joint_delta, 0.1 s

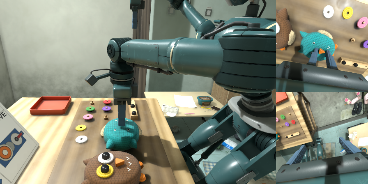R joints 143 44 -121 87 -54 101 -143, 444 -269 333, 0 0 -100, 0 -100 0, 110. L joints 97 45 -100 99 -85 85 -122, 476 209 78, -1 0 -100, 10 -99 0, 26. Torso joints 274. Base. Camera 451 696 364, -4 -93 -37, -100 2 5

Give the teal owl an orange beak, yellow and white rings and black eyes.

R499499500498500500499500 L507470512448514518473521 B500500500
